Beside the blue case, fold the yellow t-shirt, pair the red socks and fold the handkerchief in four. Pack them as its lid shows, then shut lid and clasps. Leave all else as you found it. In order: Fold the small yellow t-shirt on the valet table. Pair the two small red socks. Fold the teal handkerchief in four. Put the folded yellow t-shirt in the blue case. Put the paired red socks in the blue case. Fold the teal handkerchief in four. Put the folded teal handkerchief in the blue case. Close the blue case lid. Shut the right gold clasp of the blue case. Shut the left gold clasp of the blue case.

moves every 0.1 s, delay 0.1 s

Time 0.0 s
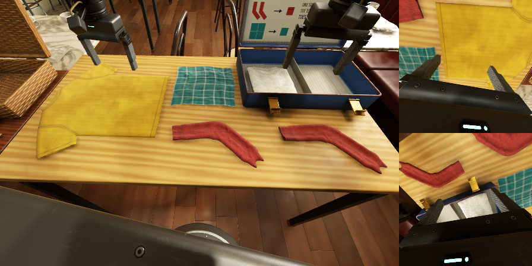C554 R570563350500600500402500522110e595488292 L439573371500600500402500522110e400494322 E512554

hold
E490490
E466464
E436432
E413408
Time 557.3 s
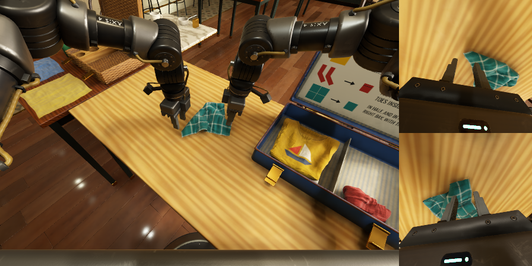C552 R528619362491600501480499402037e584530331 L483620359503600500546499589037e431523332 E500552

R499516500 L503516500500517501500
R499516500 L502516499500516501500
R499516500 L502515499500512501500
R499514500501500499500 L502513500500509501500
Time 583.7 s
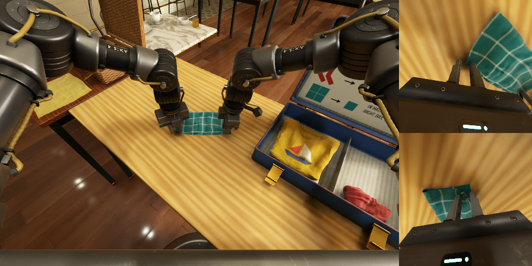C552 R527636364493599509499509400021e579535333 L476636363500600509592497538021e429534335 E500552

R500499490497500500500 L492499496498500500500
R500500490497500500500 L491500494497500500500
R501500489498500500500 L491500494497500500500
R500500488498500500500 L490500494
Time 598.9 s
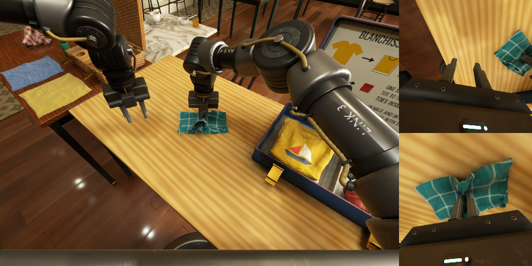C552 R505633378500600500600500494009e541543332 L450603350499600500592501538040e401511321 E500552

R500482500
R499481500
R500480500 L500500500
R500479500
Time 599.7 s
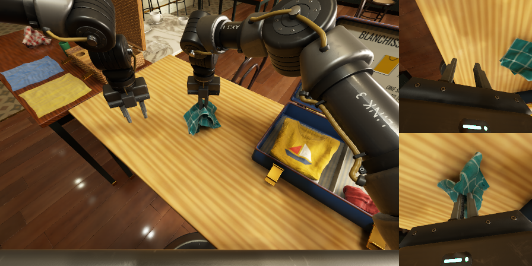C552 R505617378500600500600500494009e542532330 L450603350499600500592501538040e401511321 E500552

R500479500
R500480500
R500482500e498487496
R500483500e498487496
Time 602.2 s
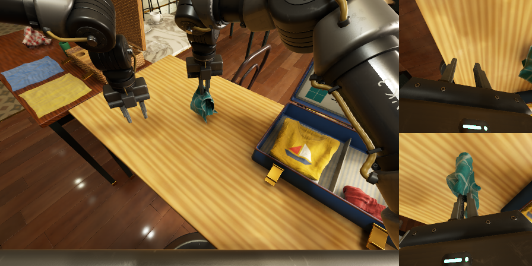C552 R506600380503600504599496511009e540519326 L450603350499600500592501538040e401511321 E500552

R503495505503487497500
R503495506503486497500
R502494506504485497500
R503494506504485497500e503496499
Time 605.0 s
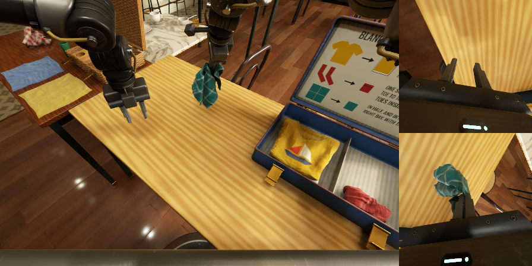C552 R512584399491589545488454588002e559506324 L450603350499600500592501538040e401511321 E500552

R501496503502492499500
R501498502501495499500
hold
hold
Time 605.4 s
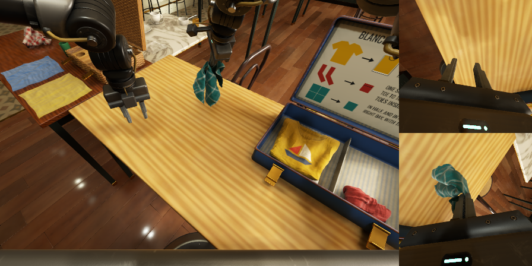C552 R512583400489588545479453586002e561505324 L450603350499600500592501538040e401511321 E500552

hold
hold
hold
hold
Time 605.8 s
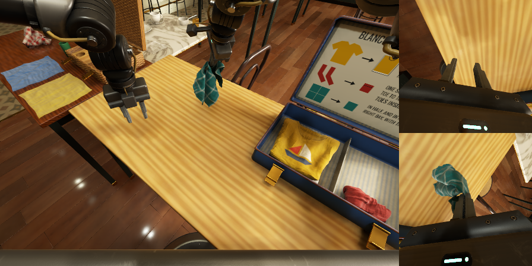C552 R512583400489588545479453586002e561505324 L450603350499600500592501538040e401511321 E500552

hold
hold
hold
hold
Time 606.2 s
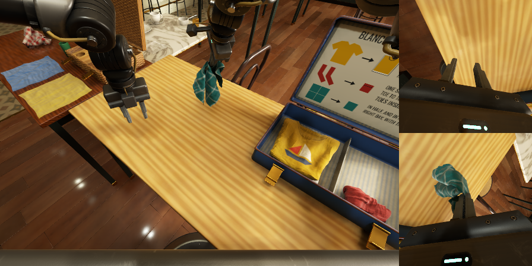C552 R512583400489588545479453586002e561505324 L450603350499600500592501538040e401511321 E500552

hold
hold
hold
hold
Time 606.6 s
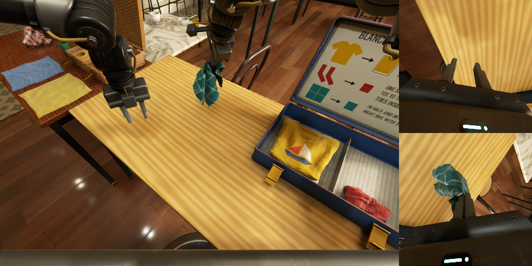C552 R512583400489588545479453586002e561505324 L450603350499600500592501538040e401511321 E500552

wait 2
R500500498
R498501492497498498500
R496501484494496496500
R494501480492495495500
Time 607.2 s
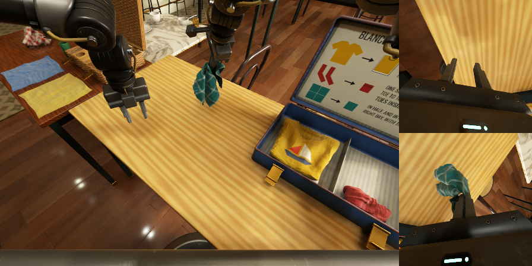C552 R512584398490590543477456587002e561505323 L450603350499600500592501538040e401511321 E500552

R493502478491495495500
R492503472489494494500
R492504466487493493500
R492505463488493493500
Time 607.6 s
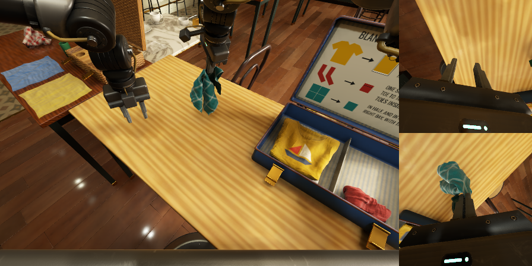C552 R509584387494595529467471590002e556503322 L450603350499600500592501538040e401511321 E500552

R492505464489494494500
R493506466492495496500
R495506468495497497500
R497506470
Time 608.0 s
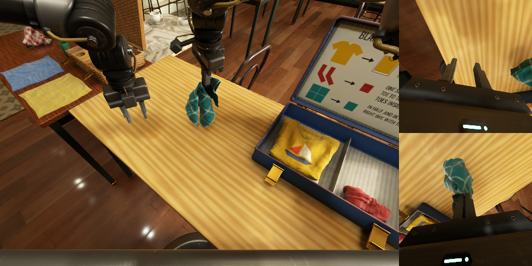C552 R506587373499599516458485589002e551501320 L450603350499600500592501538040e402511321 E500552

R497506472
R497508473499500500500
R497509473
R498510474
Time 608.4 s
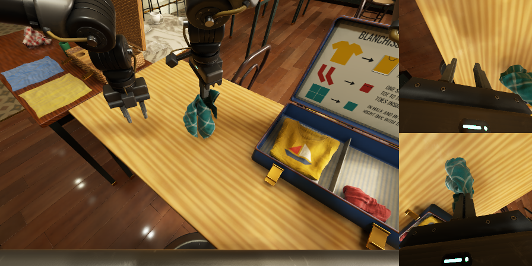C552 R504590361501599515457487589002e553499319 L450603350499600500592501538040e401511321 E500552

R500510475
R501511476
R502512479
R501512492499499501500
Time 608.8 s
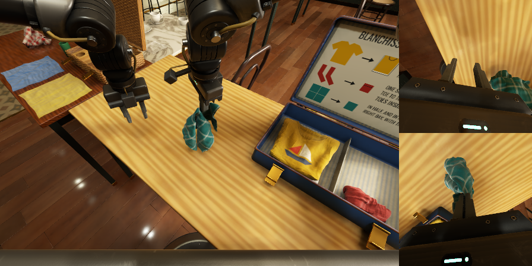C552 R504594351501599514457487590002e556499319 L450603350499600500592501538040e401511321 E500552

R500511505499498502500
R501510513499498502500
R501510516500498502500
R501511516500498502500
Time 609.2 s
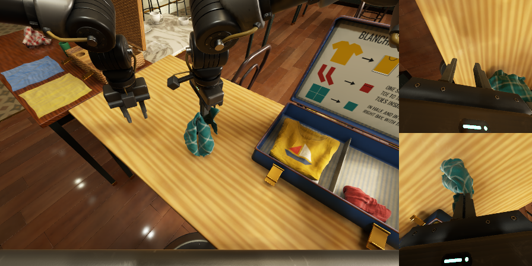C552 R505599354498599513455487588002e558503322 L450603350499600500592501538040e401511321 E500552

R501511516500499502500
R501511517
R501512518
R500513519
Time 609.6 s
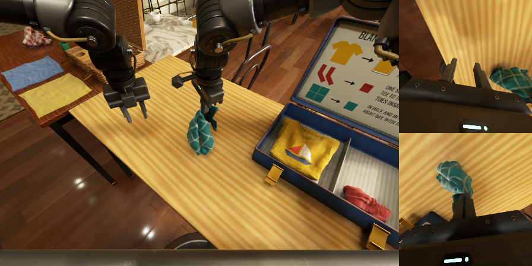C552 R505604361496599513455486588002e557508325 L450603350499600500592501538040e401511321 E500552

R501514520
R501515520
R501514521
R501514521
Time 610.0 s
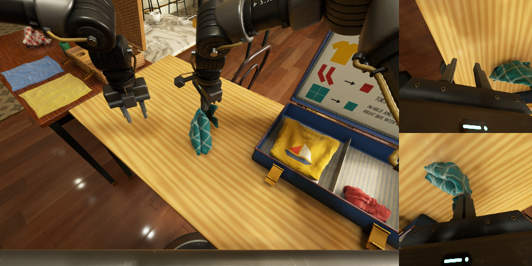C552 R505610368496599513455486588002e555513327 L450603350499600500592501538040e401511321 E500552

R501514521
R500515520
R500515520e494521506
R501515520e494523506
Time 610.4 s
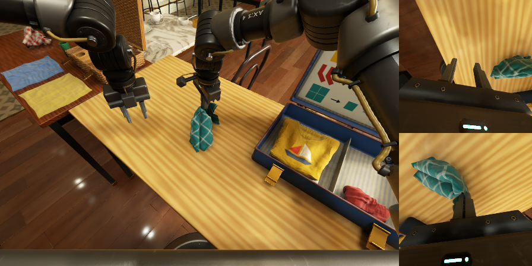C552 R505616377496599513455486588002e552519329 L450603350499600500592501538040e401511321 E500552

R501515519e493525506
R501515518e492523504
R501514518e490521503
R501513518e489522502
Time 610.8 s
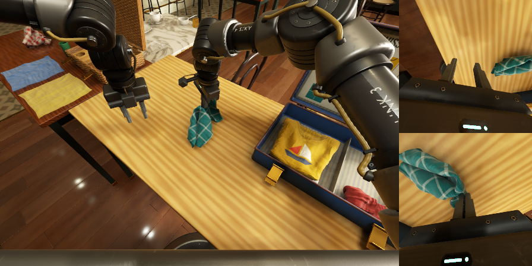C552 R506622385496599513455486588002e548529331 L450603350499600500592501538040e401511321 E500552

R500512517e487522501
R500513516e486521500
R501512516e484521499
R501511516
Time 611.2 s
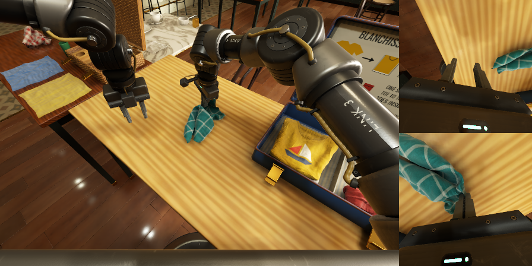C552 R506627392496599513455486588002e543538332 L450603350499600500592501538040e401511321 E500552

R500510516
R500510515
R501509514
R500505509
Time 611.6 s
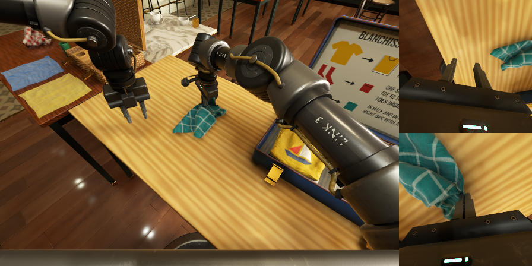C552 R507632398496599513455486588002e534548330 L450604350499600500592501538040e401511321 E500552

R500501503
hold
hold
hold
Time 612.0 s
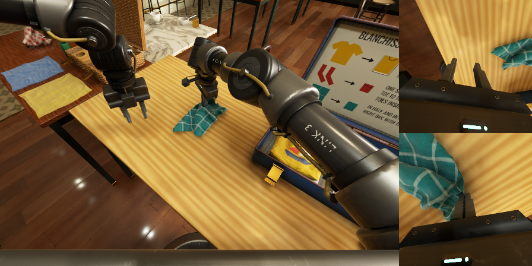C552 R506633400496599513455486588002e531553329 L450603350499600500592501538040e401511321 E500552

hold
R500500501
R501500501
hold
hold
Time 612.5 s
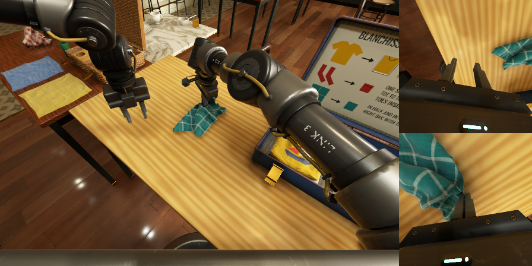C552 R507633400496599513455486588002e531553329 L450603350499600500592501538040e401511321 E500552

hold
R500500500500499500510 L502501501500496500500
R500500500500499500518 L505503503500493500500
R500500500500500500500 L507505504500491499500
R500499500500500500518 L507506505500490499500
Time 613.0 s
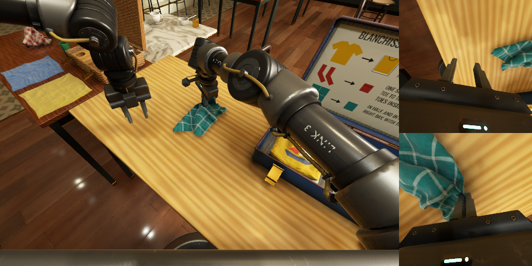C552 R507633400496599513454486588012e531553329 L451604351500600500590501543040e402512322 E500552

R500497499 L507506506500488499500
R500493499500500500503 L508506506500487500500
R501487499 L509506506500486500500
R501482499 L510507506500485499500
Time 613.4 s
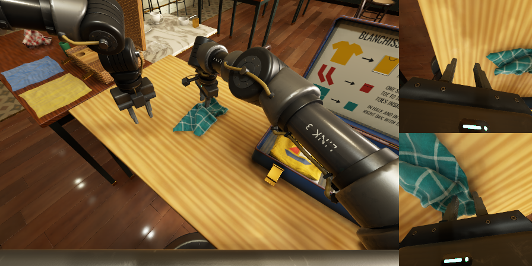C552 R507631400496599513454486588033e532552329 L454607353501600500582500557040e405515324 E500552

R501480499 L510508507500485499500e509507506
R501481498500500500504 L511509508500484499500e511506506
R501481497 L511509508499483499500
R502482497 L512509508499483499500
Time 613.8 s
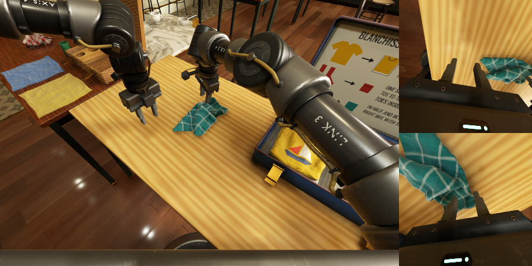C552 R507624400496599514454486588037e534545330 L458610356502600499568499574040e409518326 E500552

R502484497 L512508508500483499500
R502486496 L512509508500483499500
R502487495 L511508508500483499500
R504488493499502500500 L511508507500484500500
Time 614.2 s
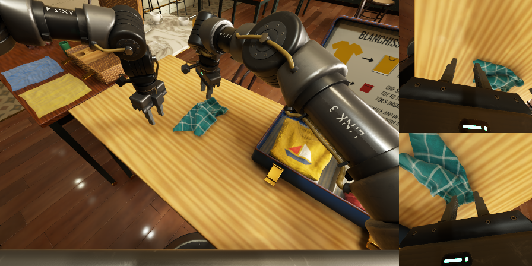C552 R508617398496599514454486588037e536538330 L463614360503600499547499588040e412522329 E500552

R506489489498505500500 L511508507500484500500
R509490484498508500500 L510508507500485499500
R512489478497511500500 L509508507500486499500
R514490473496513500500 L508506506500487499500
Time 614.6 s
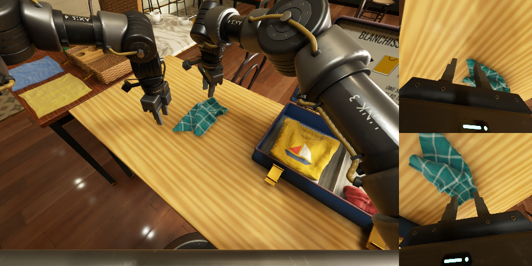C552 R510613394497599512460487591037e542531330 L468617363504600499526499597040e416527331 E500552

R513493475496512500500 L507505504500490500500
R511495479496511500500 L505503503500493500500
R510496481496510500500 L504503503500495500500
R509497481496510499500 L503503503500495499500
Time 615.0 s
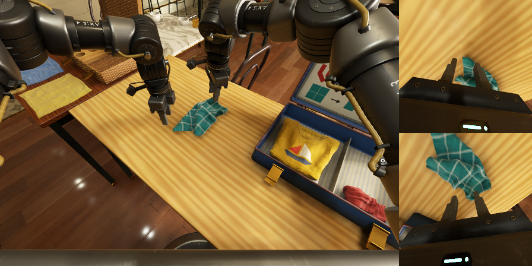C552 R515609384498600508476492597037e554525331 L470619365505600500511500599040e419529332 E500552

R510497481497510499500 L503502502500495499500
R510497480497511500500 L503502501500495500500
R510497480496511500500 L503502501500496500500
R510498481496510500500e515494498 L503502502500497500500
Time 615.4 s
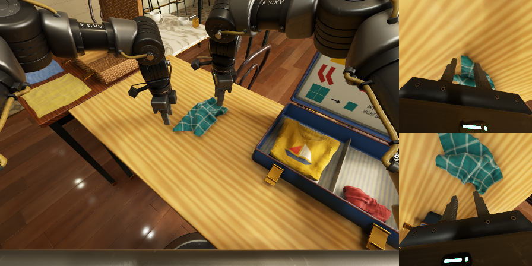C552 R519608376500600504491496600037e562523331 L472621366505600500504500600040e420531333 E500552

R507498488498506500500e509493498 L501501502500498500500
R502499495499502500500
hold
hold
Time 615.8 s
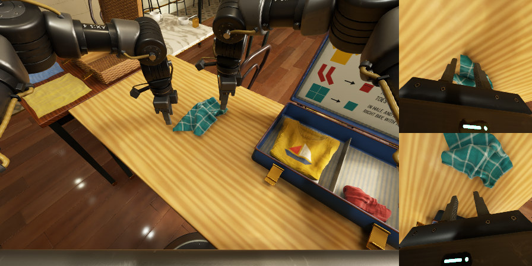C552 R522607371500600500500500600037e566521330 L472621366505600500501500600040e421531333 E500552

hold
hold
R501500499 L501501499500506500500
R502500499 L502502499500511500500
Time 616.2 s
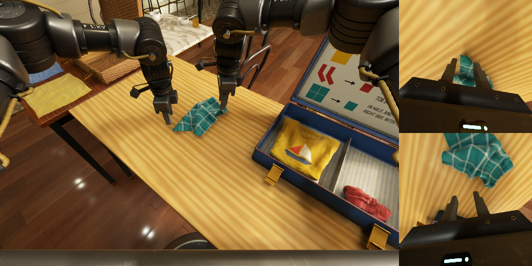C552 R522607371500600500500500600037e566521330 L472621366505600500501500600040e421531333 E500552

R502500499 L503503499500514500500e506496500
R502500499 L503503499500514501500
R503499498 L502503498500514501500
R503499498 L502504499501513501500
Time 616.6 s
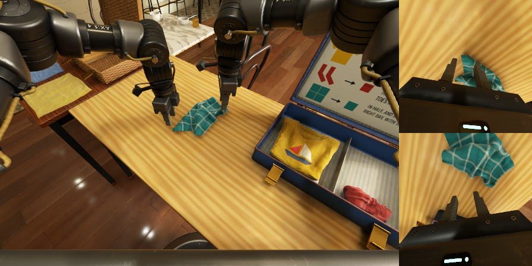C552 R523607371500600500500500600037e567521330 L473622366504600499521500598040e423530333 E500552

R503500498 L502504499501513500500
R503500498500499500500 L502504499500512500500
R503500498 L502503499500512501500
R503500498 L503504499500512501500
